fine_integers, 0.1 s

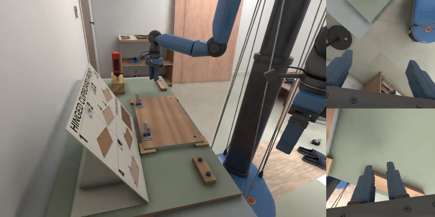R 140 -554 103, 1 -1 -100, -12 -99 1, 24. L 515 113 220, 2 -4 -100, -99 16 -3, 94. Base. Camera 980 40 483, -74 -46 -49, -55 84 4
14020,-55374,10254,31286,-1810,109,2379,51545,11261,21966,20260,-23927,706,9400,0,0,0

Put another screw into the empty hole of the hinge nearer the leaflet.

8103,-56667,10128,30570,-6810,-50,2679,51532,11263,21943,20264,-23933,700,9400,1,-5,-2
